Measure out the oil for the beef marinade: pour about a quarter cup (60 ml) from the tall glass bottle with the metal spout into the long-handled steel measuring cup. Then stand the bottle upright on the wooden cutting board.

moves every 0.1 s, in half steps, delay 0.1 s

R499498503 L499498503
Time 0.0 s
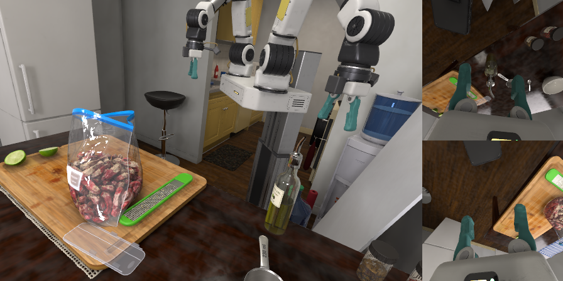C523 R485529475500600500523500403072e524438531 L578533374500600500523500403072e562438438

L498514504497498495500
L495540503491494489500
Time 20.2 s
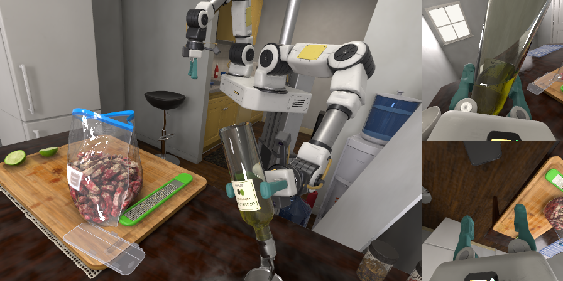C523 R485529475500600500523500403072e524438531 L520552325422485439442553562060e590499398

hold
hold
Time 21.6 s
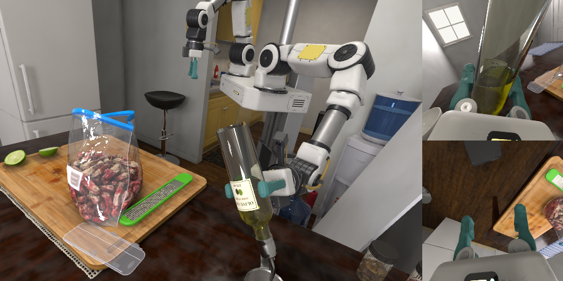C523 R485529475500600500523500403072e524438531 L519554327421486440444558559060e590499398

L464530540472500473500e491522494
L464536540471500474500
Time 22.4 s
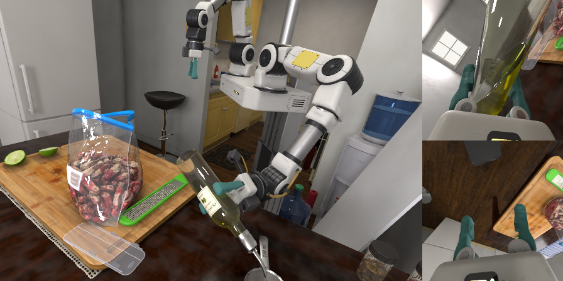C523 R485529475500600500523500403072e524438531 L506572340417494444476594525060e583509395

L484552520470500472500
L488550518471500471500
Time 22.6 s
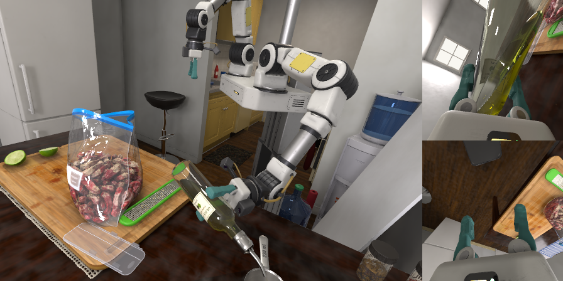C523 R485529475500600500523500403072e524438531 L504577342417495445484597517060e581511395

L493544514471500471500
L495526511471500471500e493514500
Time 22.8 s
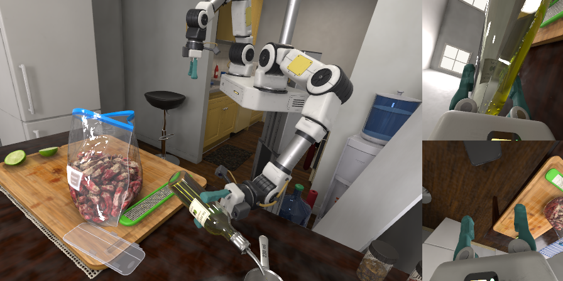C523 R485529475500600500523500403072e524438531 L503582343416498445494600507060e579514395

L497504507470500472500
L502484503471500474500
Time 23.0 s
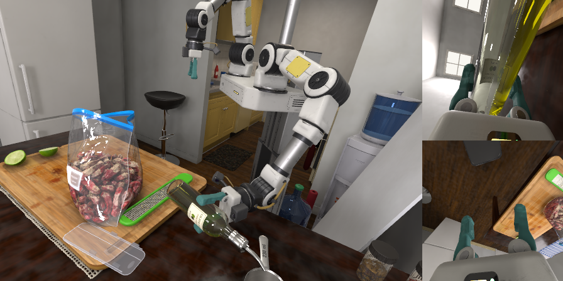C523 R485529475500600500523500403072e524438531 L502585344416502445507600493060e578515395

L506472501471500474500
L507466496470500472500
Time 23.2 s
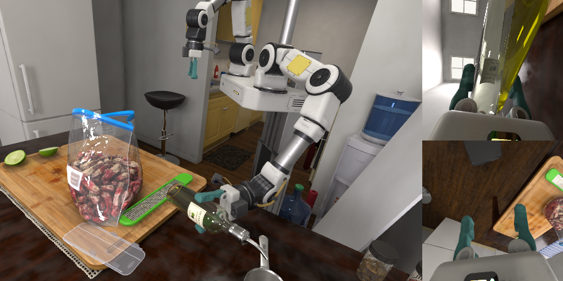C523 R485529475500600500523500403072e524438531 L502583344417503445514598485060e578514394

L510464493472500473500
L512466492474500476500
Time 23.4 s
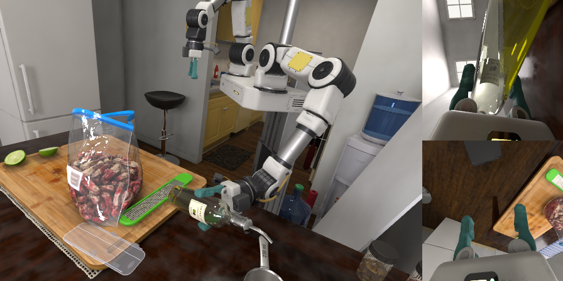C523 R485529475500600500523500403072e524438531 L503580343417507444526593473060e579508394

L512472492478500481500
L508484494488500489500
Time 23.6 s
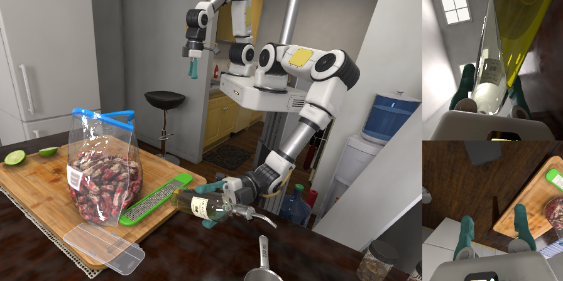C523 R485529475500600500523500403072e524438531 L504577342418508444532589467060e579505394

hold
hold
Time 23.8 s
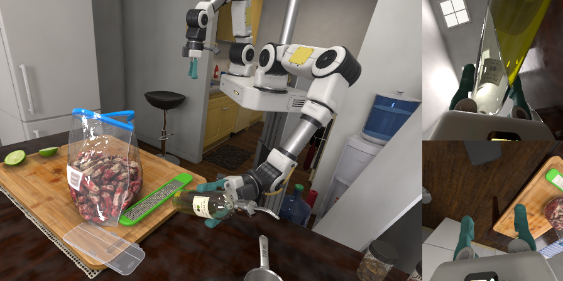C523 R485529475500600500523500403072e524438531 L505577341418509444535586464060e579503394

hold
L490486521489504502500
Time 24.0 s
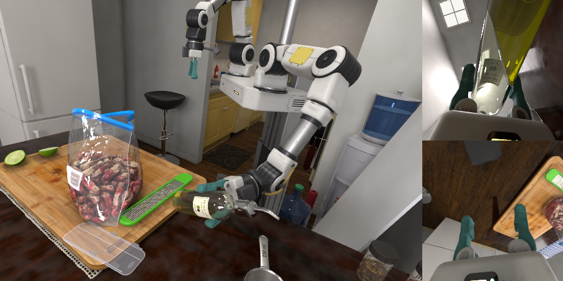C523 R485529475500600500523500403072e524438531 L505577341418509444535587464060e579503394

L476476540478508500500
L464468558470512498500
